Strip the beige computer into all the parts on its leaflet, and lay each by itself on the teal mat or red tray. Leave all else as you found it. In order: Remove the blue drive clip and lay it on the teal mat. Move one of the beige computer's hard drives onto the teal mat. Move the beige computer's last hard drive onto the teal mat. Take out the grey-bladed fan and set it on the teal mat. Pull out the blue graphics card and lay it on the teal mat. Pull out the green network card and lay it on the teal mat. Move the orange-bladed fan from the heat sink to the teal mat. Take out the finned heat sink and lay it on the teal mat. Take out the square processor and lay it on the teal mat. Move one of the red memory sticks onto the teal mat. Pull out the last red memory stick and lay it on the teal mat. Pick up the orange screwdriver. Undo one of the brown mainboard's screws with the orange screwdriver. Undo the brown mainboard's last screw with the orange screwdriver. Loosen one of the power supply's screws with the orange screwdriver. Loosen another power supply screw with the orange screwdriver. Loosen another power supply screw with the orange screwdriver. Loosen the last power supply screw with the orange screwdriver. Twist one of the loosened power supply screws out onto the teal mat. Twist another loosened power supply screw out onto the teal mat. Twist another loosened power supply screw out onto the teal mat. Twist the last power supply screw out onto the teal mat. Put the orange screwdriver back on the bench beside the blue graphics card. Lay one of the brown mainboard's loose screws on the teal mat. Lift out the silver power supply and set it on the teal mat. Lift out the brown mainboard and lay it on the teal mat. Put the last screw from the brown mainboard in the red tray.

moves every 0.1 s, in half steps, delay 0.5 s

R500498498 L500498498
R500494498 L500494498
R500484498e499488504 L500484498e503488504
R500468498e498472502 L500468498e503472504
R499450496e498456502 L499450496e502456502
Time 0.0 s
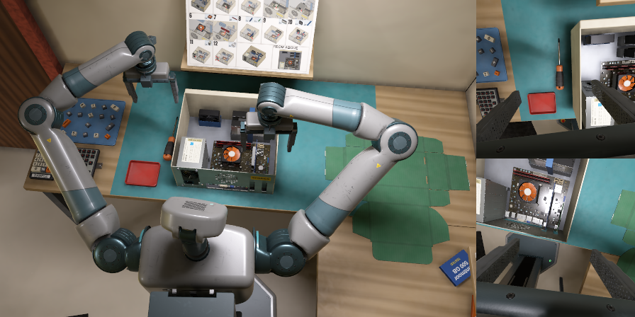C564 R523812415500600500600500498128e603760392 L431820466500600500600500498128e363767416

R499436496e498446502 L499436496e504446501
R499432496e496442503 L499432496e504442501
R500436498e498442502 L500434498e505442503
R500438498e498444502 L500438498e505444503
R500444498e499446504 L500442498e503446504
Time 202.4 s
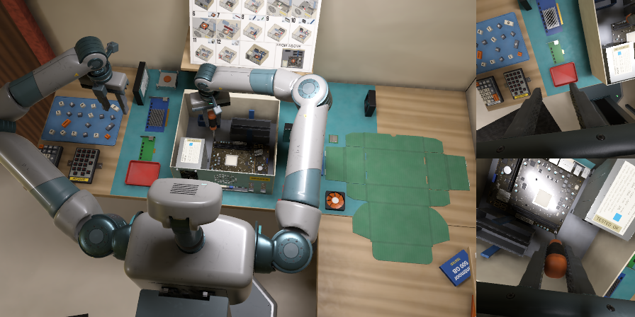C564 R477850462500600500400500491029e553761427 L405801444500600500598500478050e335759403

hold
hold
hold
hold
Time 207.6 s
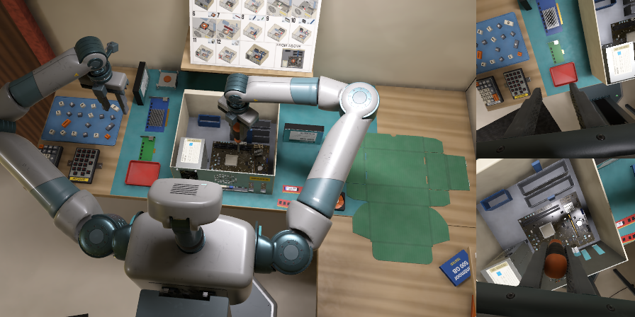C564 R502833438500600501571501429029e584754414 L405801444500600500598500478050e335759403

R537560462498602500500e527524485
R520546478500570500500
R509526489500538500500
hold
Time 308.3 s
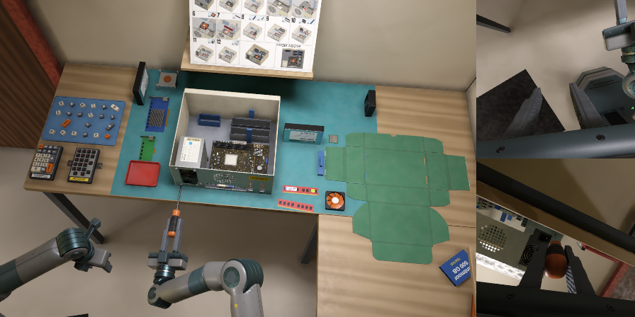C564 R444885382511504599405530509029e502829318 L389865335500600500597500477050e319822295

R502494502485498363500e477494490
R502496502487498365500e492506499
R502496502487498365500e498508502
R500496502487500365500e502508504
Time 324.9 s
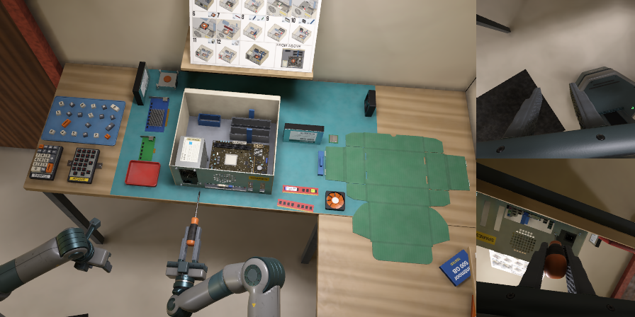C564 R462879373512504599403520511029e518823318 L389865335500600500597500477050e319822295

R503496524509500580500e491480495
R502496516506500558500e494488497
R501496510504500534500e496492498
R501498510e500498500
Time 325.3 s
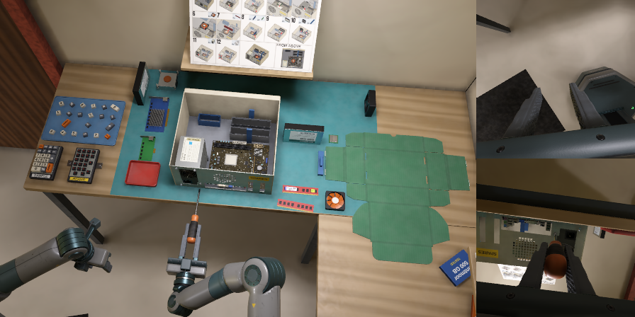C564 R461879376511504599401493511029e519822317 L389865335500600500597500477050e319823295

R503498512
R503498510
R503498508499500492500
R503500508495500450500e463466490
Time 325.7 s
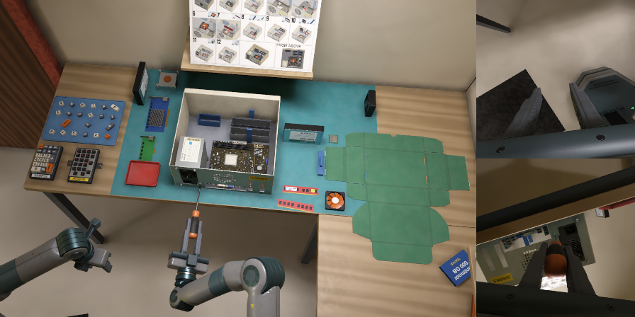C564 R462879379509504600411455510029e518819317 L389865335500600500597500477050e319822295

R503500508490498405500e423434476
R505500508485498367500e389414462
R505500506484498349500e372414452
R506498503483498343500
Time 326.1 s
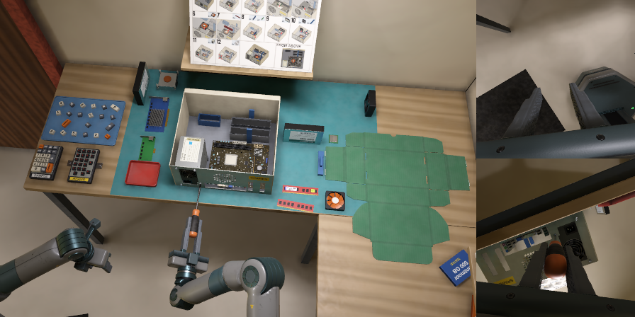C564 R462879380509504600413452510029e518819316 L389865335500600500597500477050e319822295

R506496503483498343500e386446452
R506494503483498343500e424472468
R506494503483496345500e460492486
R504494504483496345500e486506500
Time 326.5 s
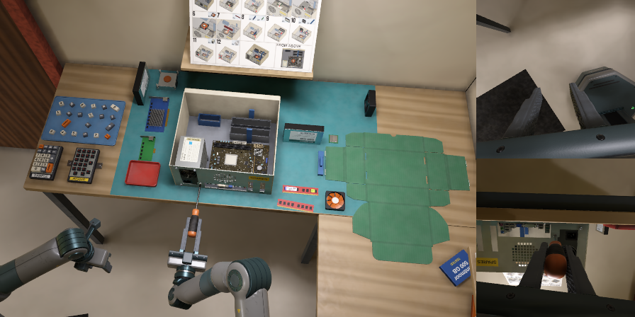C564 R462879381512504599401499512029e508811314 L389865335500600500597500477050e319822295

R504494504483498345500e499512506
R503494506483498345500e505514508
R501494506483498345500e509514509
R501494506483498347500e513512509
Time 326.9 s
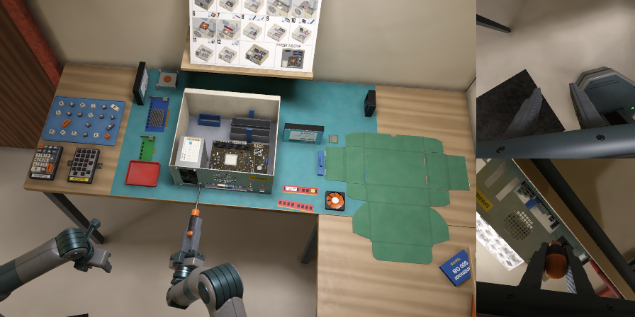C564 R462879381515503599434574508029e490801306 L389865335500600500597500477050e319823296

R501496506483498347500e515512510
R501496506483498345500e517510510
R500496504483498345500e519506508
R498498504481498345500e519504506
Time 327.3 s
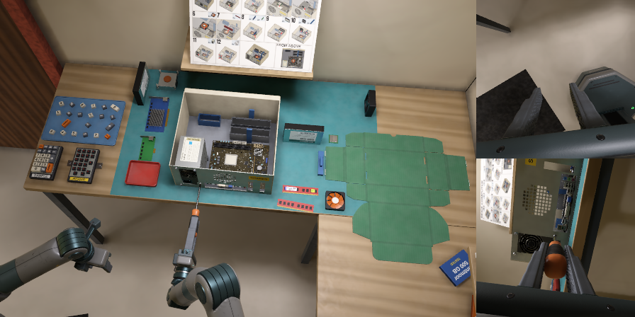C564 R463879381515499599511599499029e488802306 L389865335500600500597500477050e319822296

R498498504481500345500e519502506
R498498504483500345500e521500506
R498500504481500345500e519498504
R500500504483500345500e514494500
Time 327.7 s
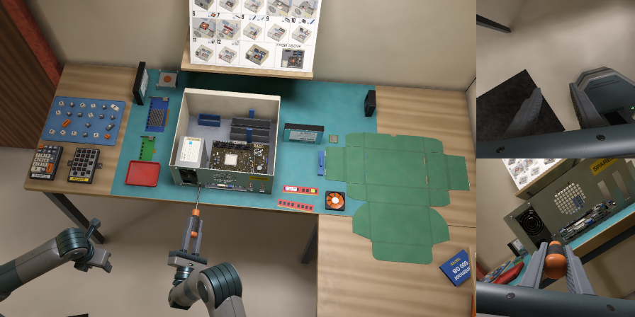C564 R463878381513496599581559492029e489804307 L389865335500600500597500477050e319822295

R500502504483500345500e510492499
R500502504483500345500e508490497
R502502504483500345500e506490497
R502502504483500347500e504488496
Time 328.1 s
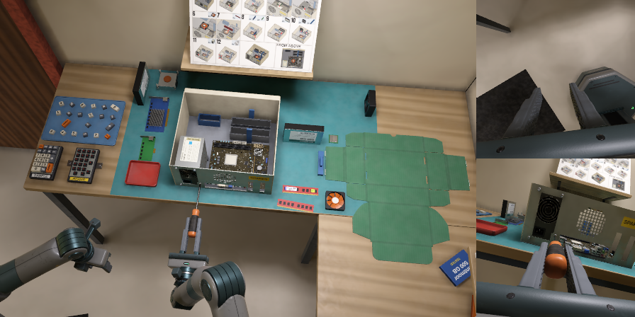C564 R462878381509495599597479490029e491804308 L389865335500600500597500477050e319822295

R502502504483500347500e499488494
R504502504484500351500e497490494
R504500504488500387500e498494496
R504500504493500432500
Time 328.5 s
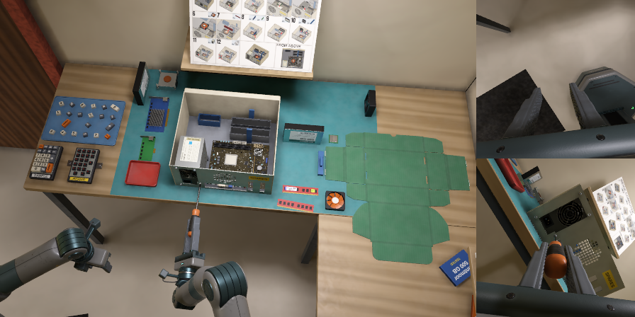C564 R461878381506498600549413495029e492803308 L389865335500600500597500477050e319823295

hold
hold
hold
hold
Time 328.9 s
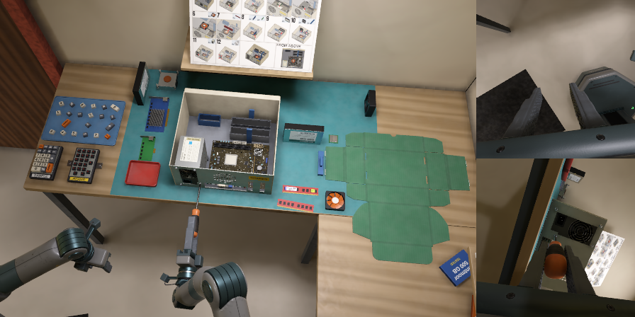C564 R461879381506502600470405503029e492801307 L389865335500600500597500477050e319823295

R503498494500500498500e511504505
R502498486500498504500e530512513
R500496484502498536500e566534529
R501494488506500574500e591554540
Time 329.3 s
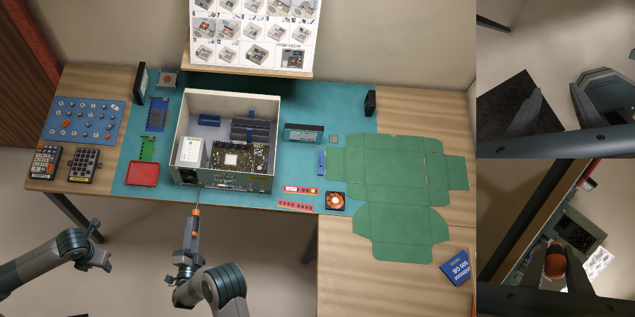C564 R461879381506502600452412505029e492800306 L389865335500600500597500477050e319822296

R501492494512500605500e606576547
R504494498516500625500e587574539
R504494498517500637500e549558525
R502494498518500643500e515532512
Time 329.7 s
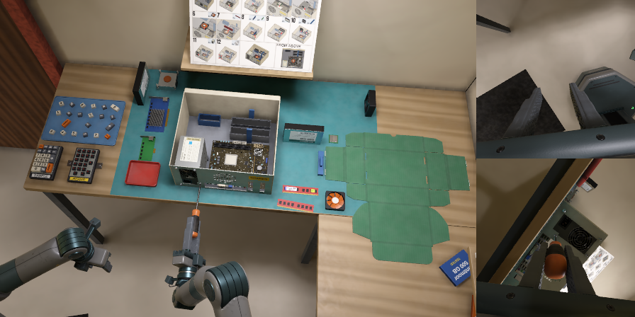C564 R461879380506503600453412505029e493800307 L389865335500600500597500477050e319822296

R502494498516500645500e499520506
R504494498516500649500e494516505
R506496497516500651500e497518506
R506496497517500653500e501522508
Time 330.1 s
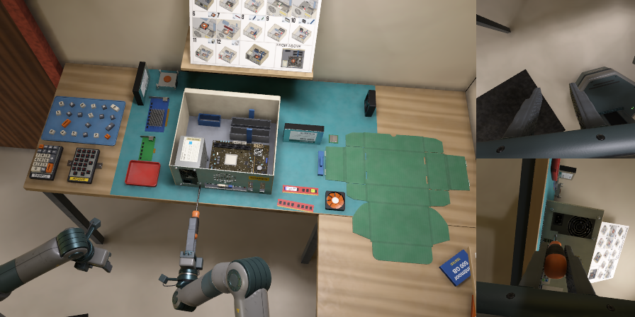C564 R461879379505501600507400500029e508809313 L389865335500600500597500477050e319822295

R506496497517500653500e503524508
R506496497517500653500e507524507
R506498497517500653500e515526508
R504498498517500653500e517528508
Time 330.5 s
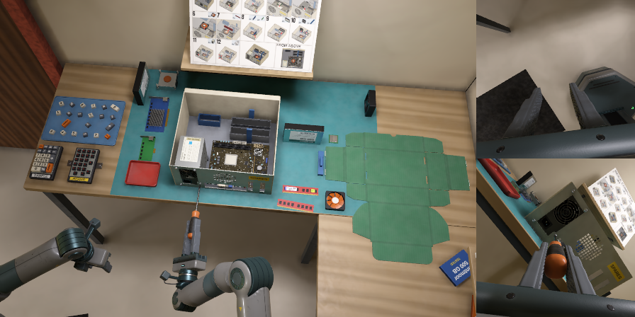C564 R461878379507496600576436493029e510814315 L389865335500600500597500477050e319823295

R504498498517500653500e519528508
R504500498517500653500e521526508
R504500498517500653500e521522506
R504500498517500653500e523520506
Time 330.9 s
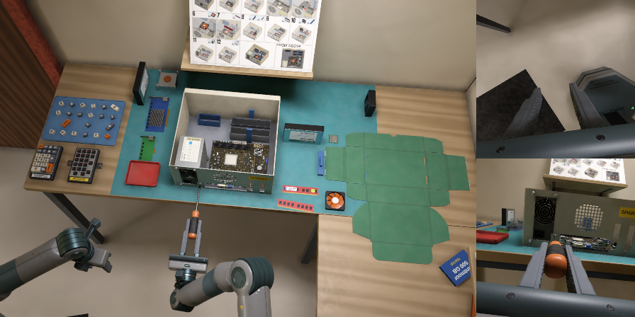C564 R462878379511495599599514490029e510817316 L389865335500600500597500477050e319822295

R504502498517500653500e521518504
R502502500517500655500e523514504
R502502502517500655500e522510502
R500500504517500655500e518504500
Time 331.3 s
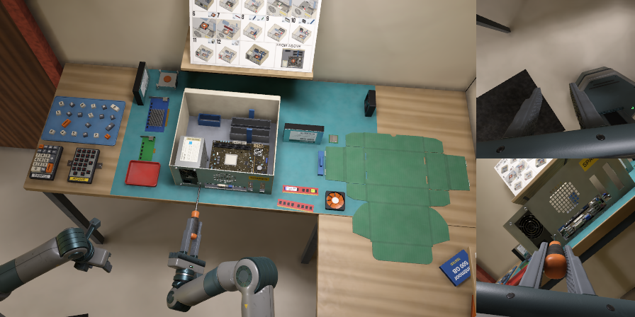C564 R462878379515497599555583494029e513821317 L389865335500600500597500477050e319822295

R501500506517500653500e514498498
R499498510516500651500e514494498
R501498512513502621500e495476494
R501498508504500538500e462450488
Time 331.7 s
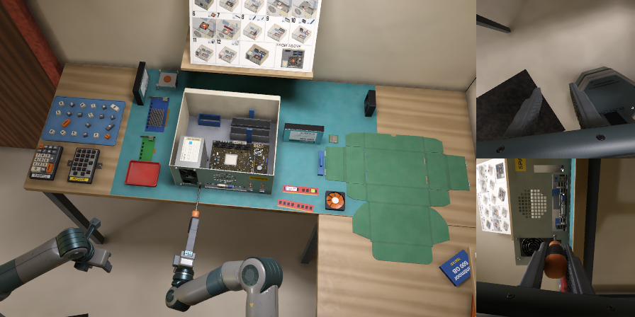C564 R463879379515501599475597503029e517823318 L389865335500600500597500477050e319822295

R503496506497502450500e421426478
R505496506490500388500
R504496504487500361500e377416461
R504496504486498349500
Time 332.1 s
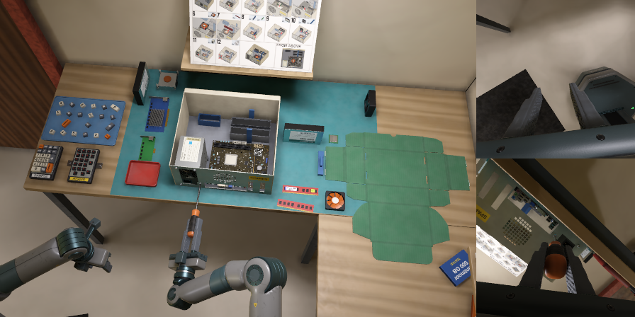C564 R462879381513505599412546509029e520823318 L389865335500600500597500477050e319823295

R504494504485498345500
R504494504485498345500e395458457
R504492504483500345500e437482475
R502492504485500345500e475500493
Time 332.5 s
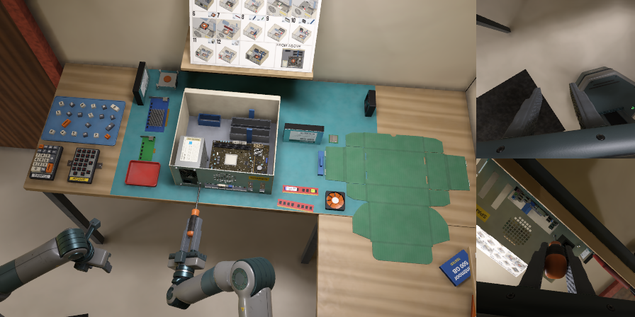C564 R462879381514504599423563508029e511814315 L389865335500600500597500477050e319823295

R502494504485500343500e501510506
R500494504485500343500e511514511
R500494504485500343500e517514512
R498494504483500345500e519508510
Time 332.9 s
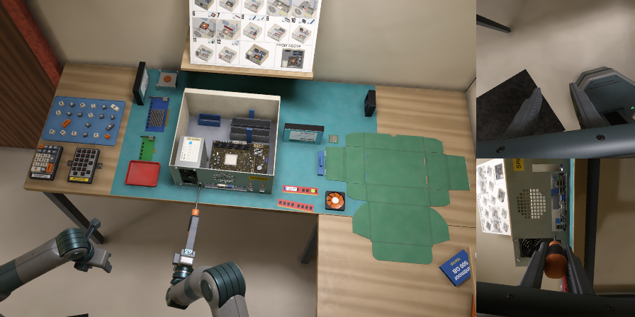C564 R463879381516500599494600501029e491803308 L389865335500600500597500477050e319822296

R498496504485500345500e519506508
R498496504485500343500e521504508
R498498504485498343500e521502506
R498498504483500343500e519496504
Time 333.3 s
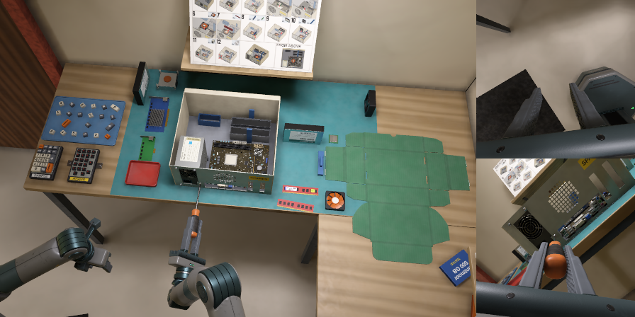C564 R463878381514496599570571493029e488804307 L389865335500600500597500477050e319822296

R498500504483500345500e516492500
R500500504483500345500e512490499
R500502504485498343500e510490497
R502502504485498343500e506488495
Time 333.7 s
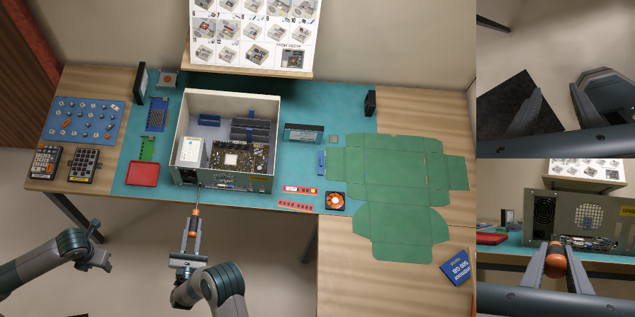C564 R462878381510495599599494490029e491805308 L389865335500600500597500477050e319823295

R502502504485500343500e501484494
R502502504483500343500e499484492
R502502502484500357500e497486492
R504500502489500401500
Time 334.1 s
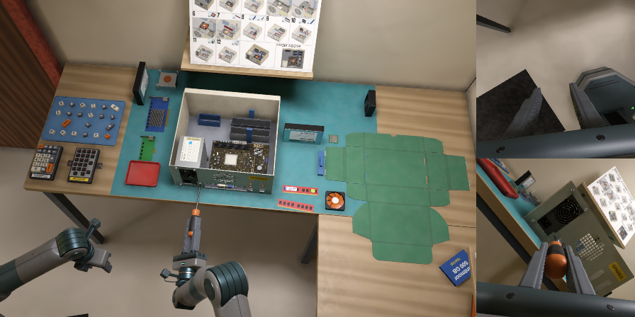C564 R461878381506497600562422494029e493804308 L389865335500600500597500477050e319823295

R504500502494500444500
R504498502497500476500
hold
hold
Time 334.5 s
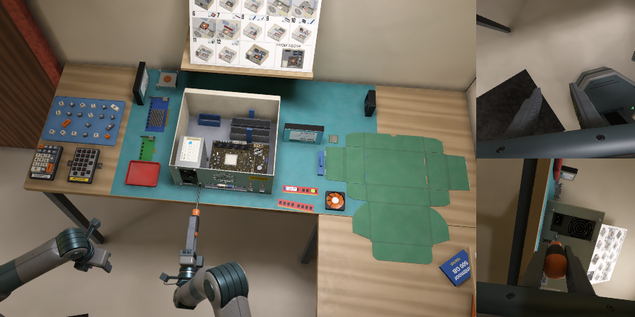C564 R461879381505501600483401502029e493801307 L389865335500600500597500477050e319823295

hold
R501498494e511508507
R500498486500500504500e532516517
R500498484504500536500e566538533
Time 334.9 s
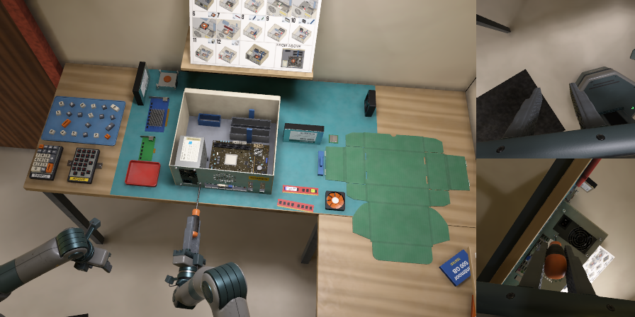C564 R461879381506503600453412505029e492800306 L389865335500600500597500477050e319823295

R501496488508500572500e589558543
R501494494511500605500e604578547
R502494498516500625500e587576539
R504494498517500637500e549554525
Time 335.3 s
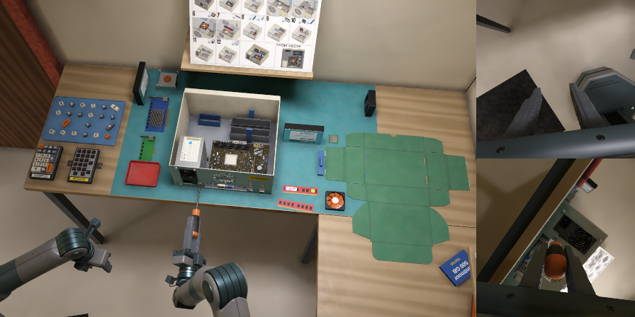C564 R461879381506503600452413505029e492799306 L389865335500600500597500477050e319823295

R502492498518500643500e515532512
R502492498516500645500e497518506
R502494498516500649500e492514505
R504496498516500651500e492516505
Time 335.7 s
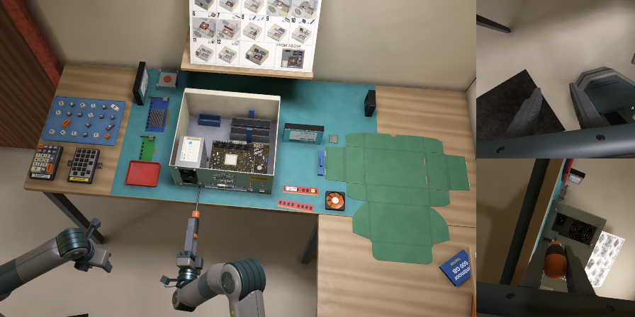C564 R461879379505502600488401503029e504806312 L389865335500600500597500477050e319822295

R506496497517500653500e499520506
R506496497517500653500e505524508
R506496497517500653500e511526509
R508498497517500653500e515526508
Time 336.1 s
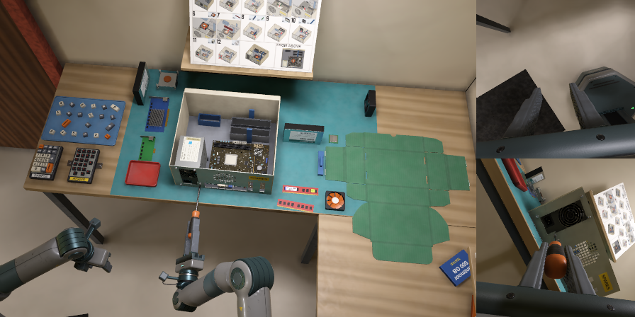C564 R461878379506497600561421494029e510813315 L389865335500600500597500477050e319822295

R506498497517500655500e517526508
R506498497517500655500e521526508
R504500498517500653500e521526508
R504500498517500653500e521524506
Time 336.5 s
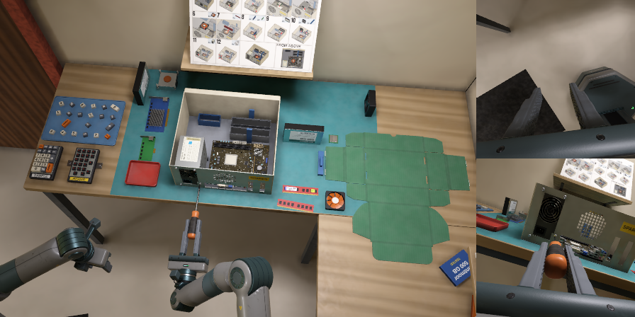C564 R462878379510495599599493490029e510816316 L389865335500600500597500477050e319822295

R504500498517500653500e525522505
R504502498517500653500e523518504
R502502500517500653500e523514504
R502502502517500653500e520510502
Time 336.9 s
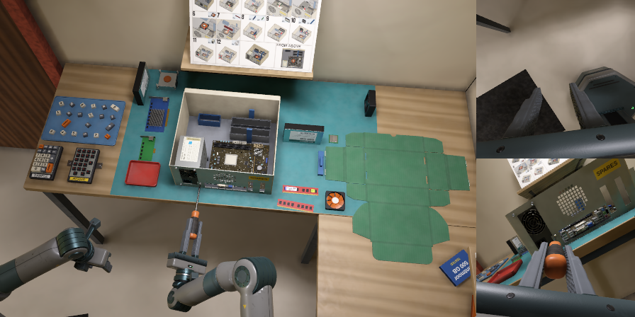C564 R462878379514496599571570493029e512820317 L389865335500600500597500477050e319822295

R500500504517500655500e518504500
R501500506517500653500e514498498
R499498510516500651500e510492497
R501498512513502621500e495476494
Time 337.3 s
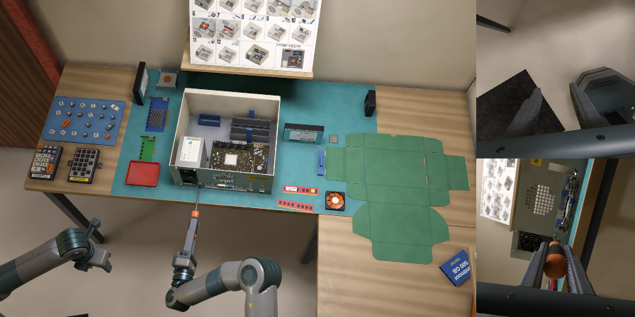C564 R463879379516500599496600500029e516823318 L389865335500600500597500477050e319823295

R501498508504502540500e460452488
R502496504497502452500e421430480
R504496504490500388500
R506496503487500359500e377418461
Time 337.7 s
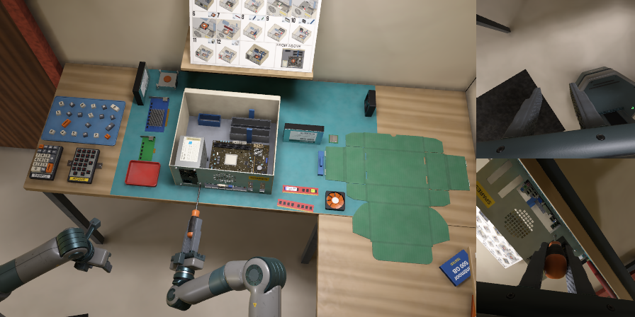C564 R463879380514504599423563508029e519824318 L389865335500600500597500477050e319823295

R506494503486498349500
R506494503485498345500e363436446
R504494504485498345500e393458457
R504492504485500345500e433482475
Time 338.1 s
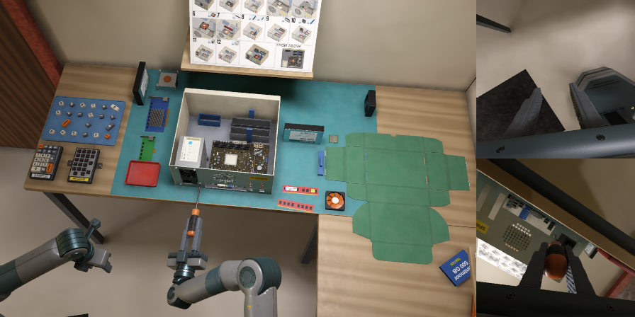C564 R462879381513505599413548509029e515817316 L389865335500600500597500477050e319823295

R502492504485500345500e475502495
R502492504485498345500e501510506
R500494504485498343500e511514511
R500494504485500343500e515512510
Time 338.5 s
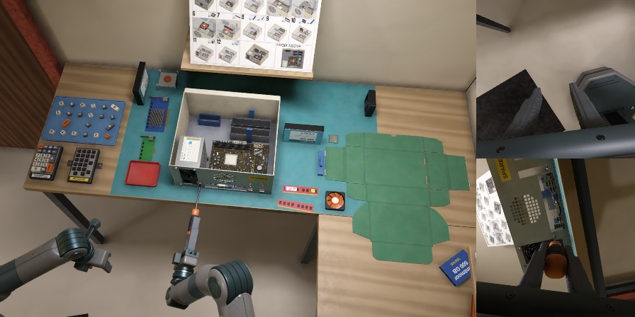C564 R463879381516501599474596503029e496805310 L389865335500600500597500477050e319823295

R498494504485500343500e519512510
R498496504485500343500e521508510
R498496504485500345500e521504508
R498498504485500345500e521504508
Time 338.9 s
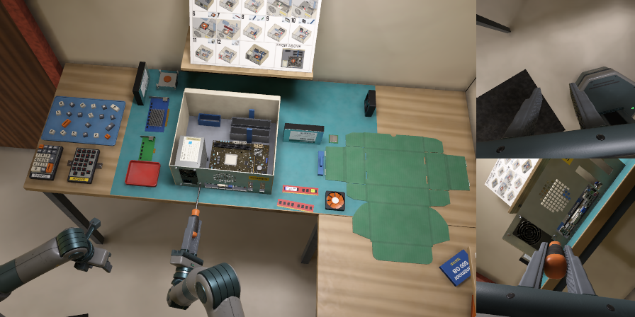C564 R463878381515497599554584495029e488803307 L389865335500600500597500477050e319823296

R498500504485500345500e519498504
R498500502485500343500e514492500
R498500502483500343500e512490499
R500500502483500343500e510488497
